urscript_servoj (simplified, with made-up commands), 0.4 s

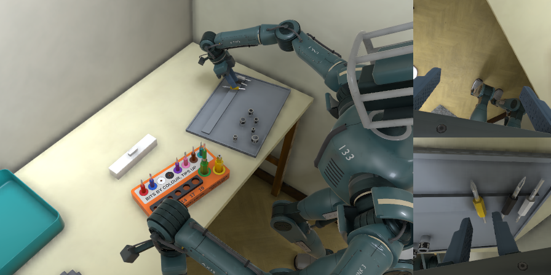R joints 96 54 -123 51 -71 102 -5, 424 -516 52, -51 3 -86, -4 -100 -1, 29. L joints 121 55 -108 84 107 -100 43, 490 352 251, 0 0 -100, 26 -97 0, 110. Torso joints 272. Base. Camera 384 666 1060, 8 -65 -76, -99 -13 1
right: servoj([1.6840, 0.9339, -2.1450, 0.8946, -1.2379, 1.7822, -0.0832])
right: rq_move(189)
left: servoj([2.1100, 0.9557, -1.8813, 1.4608, 1.8596, -1.7415, 0.7432])
left: rq_move(0)
set_torso([0.272])
set_base([0.000, 0.000, 0.0000])

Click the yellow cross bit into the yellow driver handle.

right: servoj([1.6410, 0.9175, -2.1409, 0.8686, -1.2336, 1.7492, -0.0805])
set_base([0.000, 0.000, 0.0003])
